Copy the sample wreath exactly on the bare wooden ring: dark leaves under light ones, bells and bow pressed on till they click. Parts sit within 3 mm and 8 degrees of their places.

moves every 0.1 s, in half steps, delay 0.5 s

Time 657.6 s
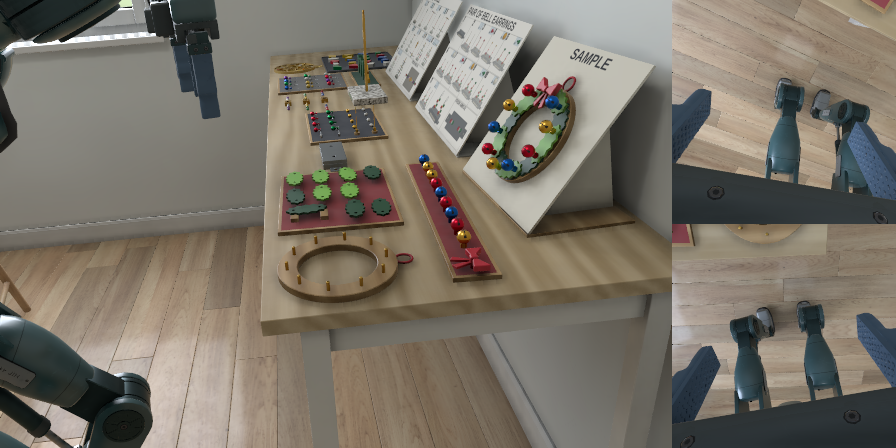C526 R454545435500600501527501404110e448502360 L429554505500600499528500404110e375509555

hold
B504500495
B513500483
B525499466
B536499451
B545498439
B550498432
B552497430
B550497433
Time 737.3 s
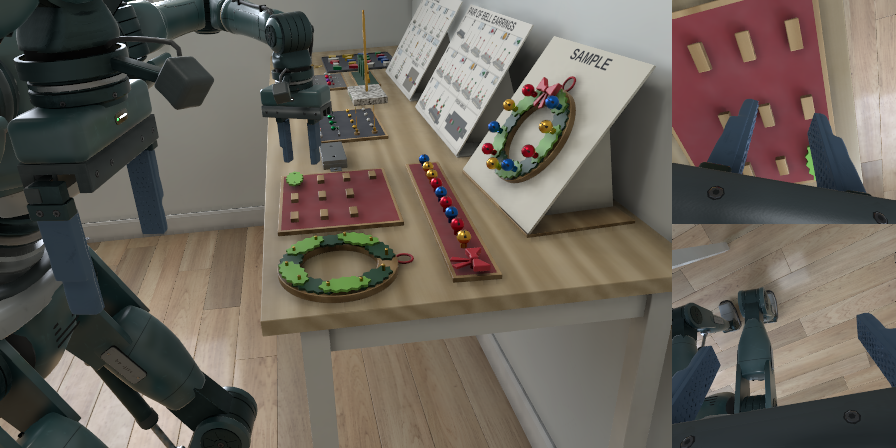C526 R453555351500600501488501401110e406522296 L475590504500600499407500536041e428530562

L495546526502482501500e491502498
L499538512503488500500
L500524503501494498500
hold
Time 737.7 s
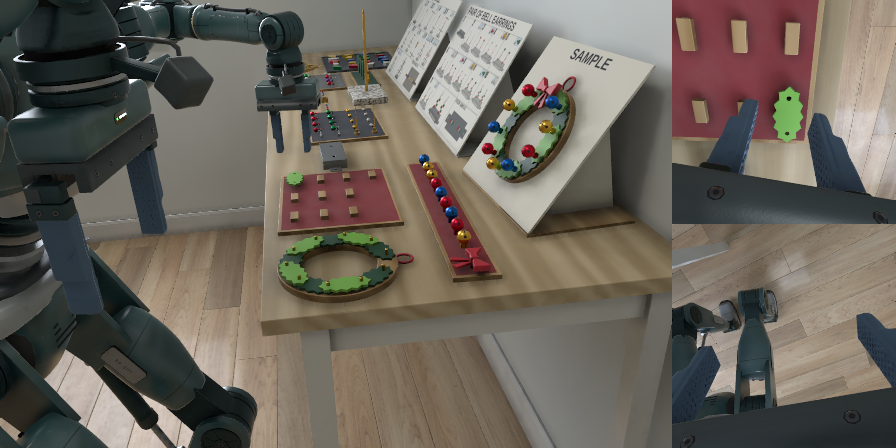C526 R453555351500600501488501401110e406522296 L470593524500600500401500510041e407533564

hold
hold
L501516498
L500530500
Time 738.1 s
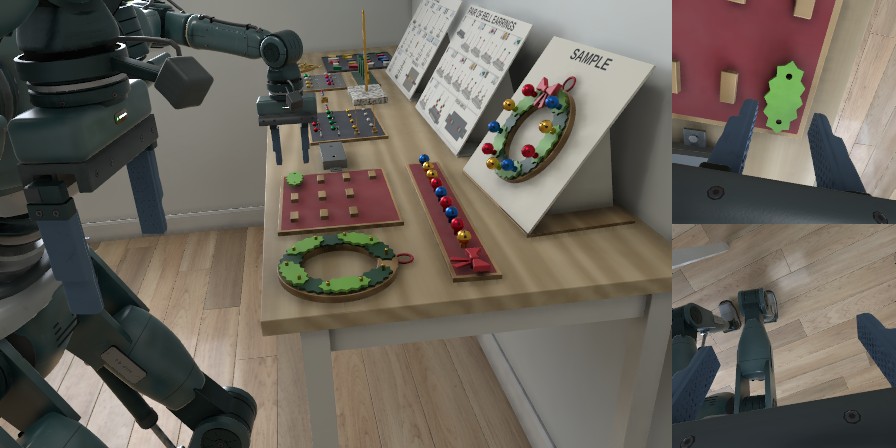C526 R453555351500600501488501401110e406521296 L468603531500600500400500495041e403534564

L500532500
L500524500
L500514500
L500506500500498500500
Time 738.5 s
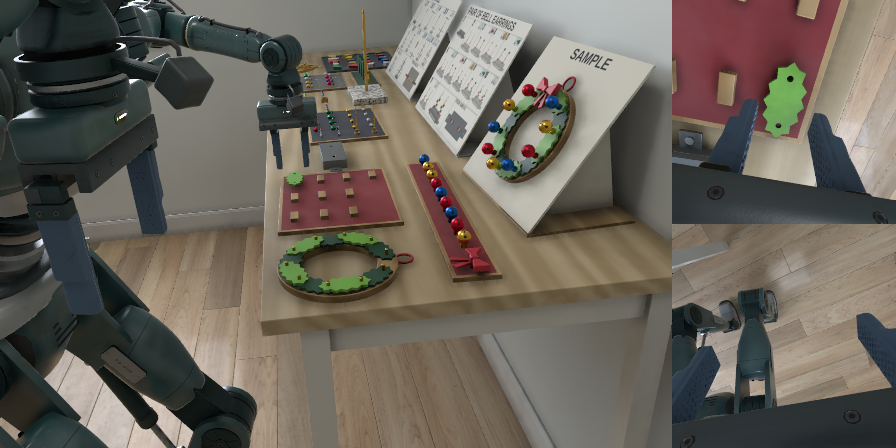C526 R453555351500600501488501401110e406521296 L468603531500600500400500495041e403534564

hold
hold
L500500500500500500486
hold
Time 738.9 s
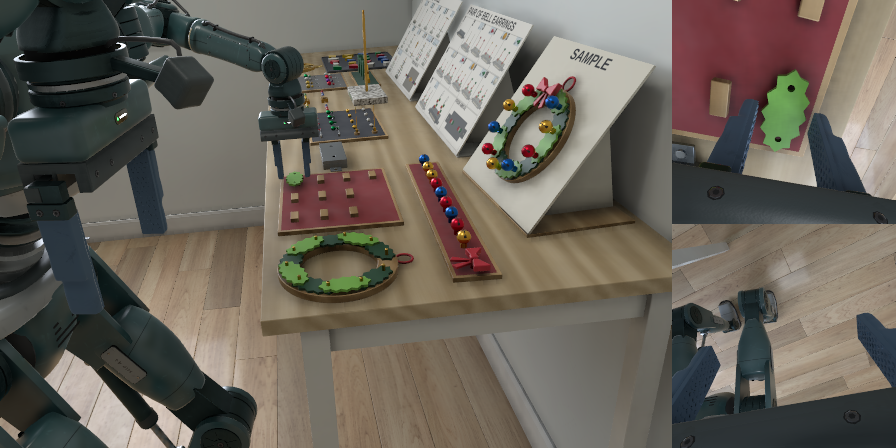C526 R453555351500600501488501401110e406521296 L468609531500600500400500495041e405534564

hold
hold
hold
L500500500500500500492
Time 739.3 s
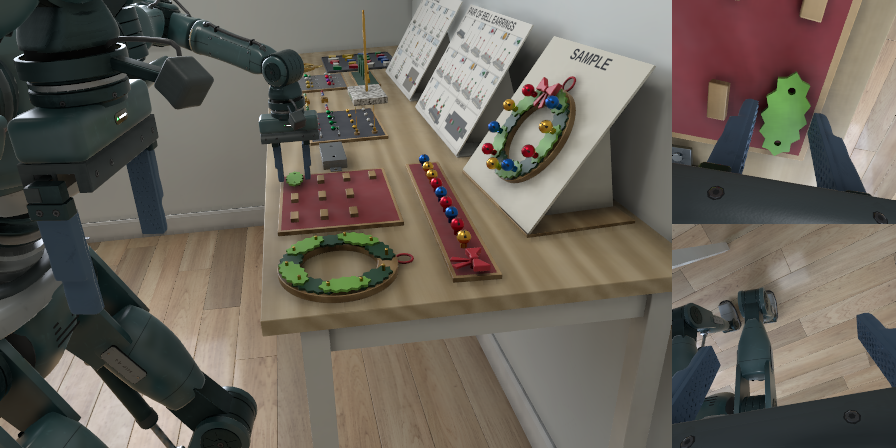C526 R453555351500600501488501401110e406521296 L468610531500600500400500494041e405534564

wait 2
L500474500
L501448496500502500500
L508428481500504500500
L517424462500504500500
L528436435499506502500
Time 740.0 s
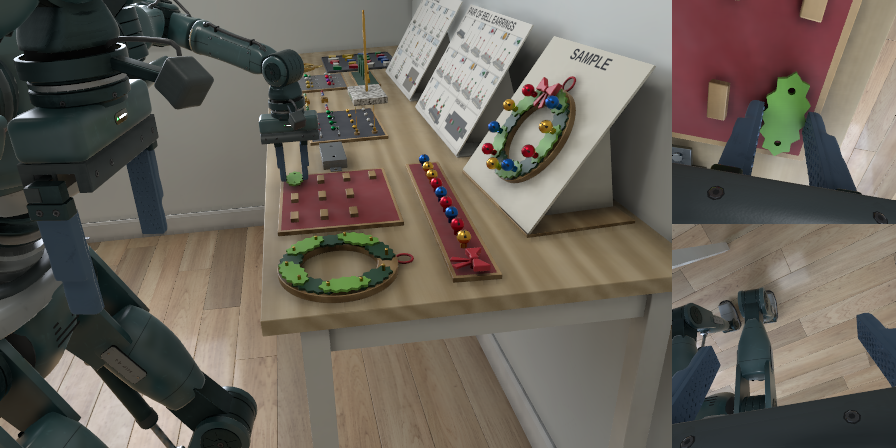C526 R453555351500600501488501401110e406521296 L468610531500600500400500494032e405534564

L536456414499506502500
L541476402500506500500
L543492399500506500500
L543498396500506500500e621476468
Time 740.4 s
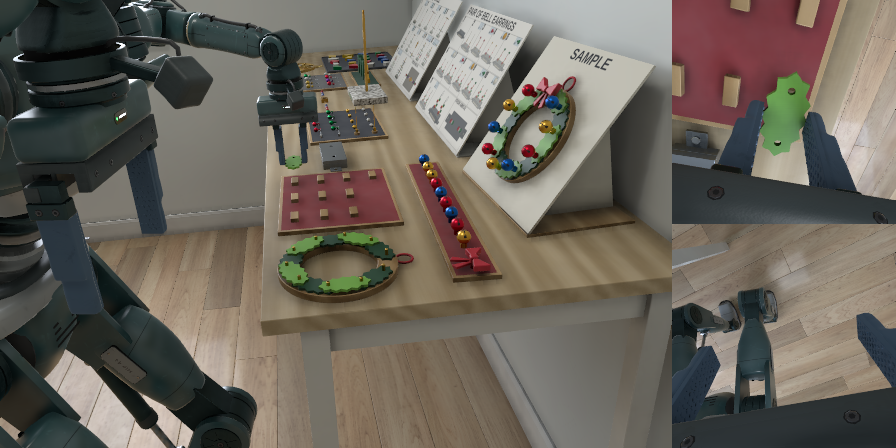C526 R453555351500600501488501401110e406521296 L469598528501600500400501495032e404534564

L543500396498506499500e621474455
L543500396498508499500e615476447
L543500396e609480438
L543500396500506500500e603484430
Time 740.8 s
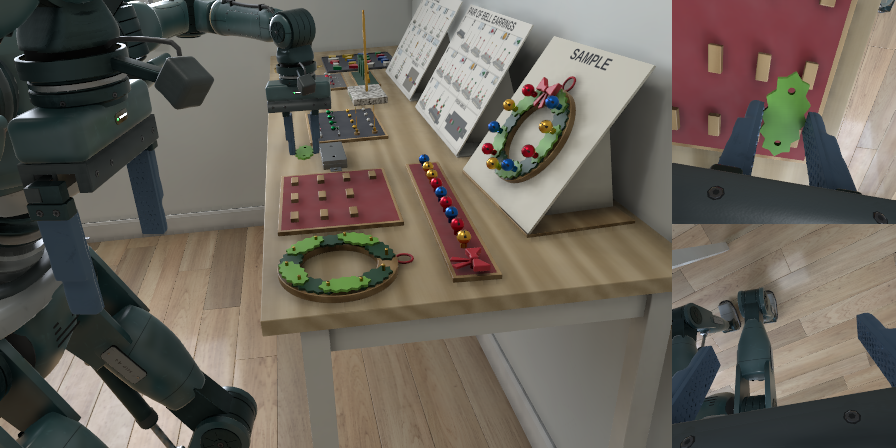C526 R453555351500600501488501401110e406521296 L477590511500600500400500500032e421531563

L543500396500508500500e594482421
L542500398498508499500
L543498399498506499500
L542500398497506500500
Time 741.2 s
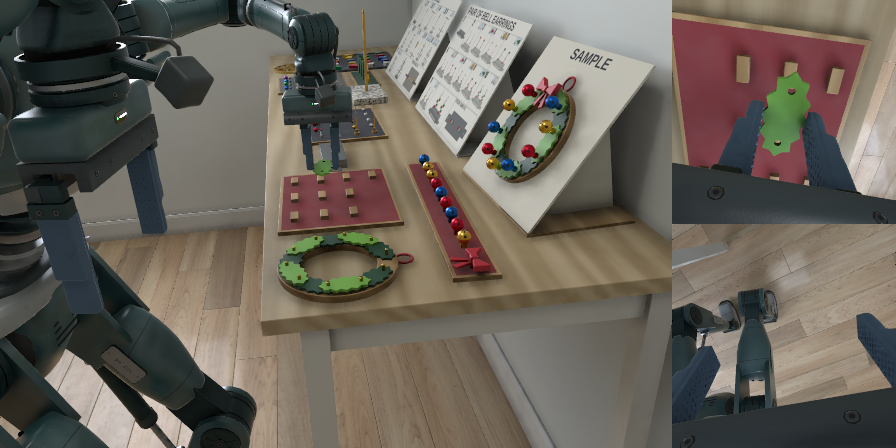C526 R453555351500600501488501401110e406521296 L486590489500600500400500505032e446526555

L542504398498506499500
L538516406500506500500
L534526417500506500500e540512417
L527538440498504499500e526516437
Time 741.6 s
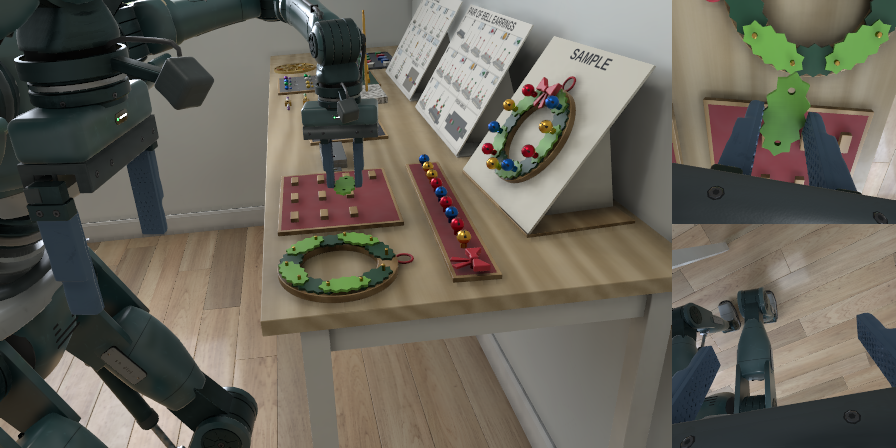C526 R453555351500600501488501401110e406522296 L495590467500600500400499509032e467522538

L518544464498504499500
L508542483
L504532495
L500518500
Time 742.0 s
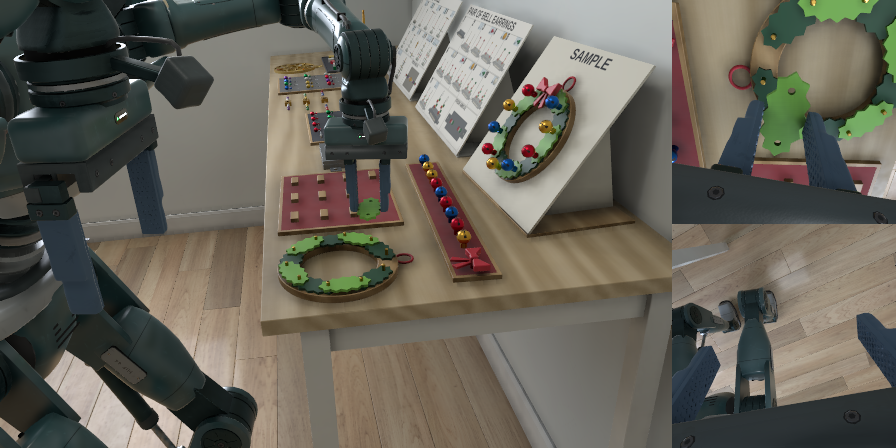C526 R453555351500600501488501401110e406522296 L503592447499600500401499514032e480523519

hold
hold
hold
L503504510
